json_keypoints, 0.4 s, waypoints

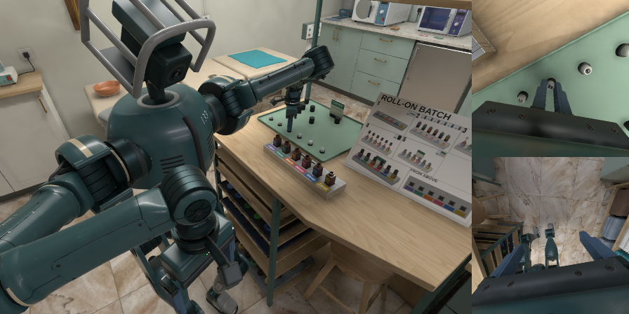R 366 -199 232, 0 0 -100, 0 -100 0, 110. L 52 649 31, 0 -1 -100, -52 86 0, 15. Base. Camera 580 -348 685, -53 60 -60, 77 64 -4
{"right": {"points": [365.7, -199.3, 351.9, 365.7, -134.3, 232.0, 365.7, -264.3, 231.9]}, "left": {"points": [52.2, 649.2, 151.3, 42.9, 663.3, 31.3, 60.7, 633.8, 31.4]}, "base": [0.0, 0.0, 0.000]}

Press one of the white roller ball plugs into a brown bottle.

{"right": {"points": [365.8, -199.4, 351.8, 365.7, -134.4, 231.8, 365.7, -264.4, 231.8]}, "left": {"points": [52.2, 649.3, 161.3, 46.6, 657.1, 41.3, 57.0, 640.0, 41.4]}}
